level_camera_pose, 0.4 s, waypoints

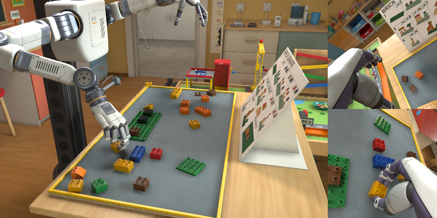R -156 486 835, 0 100 0, 75 0 -66, 25, tips 15 28 124, 23 68 125, 6 68 125, -10 40 62, -21 40 55. L 106 180 1301, 0 100 0, -97 0 25, 96, tips 15 12 123, 21 -106 124, 4 -106 125, -13 -107 122, -28 -104 102. Camera 517, -1 40 91, 100 1 0
R461621459500600500575500434025t500500500i500500500m500500500r500500500l500500500 L527545575500600500403500525096t500500500i500500500m500500500r500500500l500500500

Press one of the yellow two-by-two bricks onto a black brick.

R461620459500600500575500434010t503531488i498482494m499483493r500500496l500500498
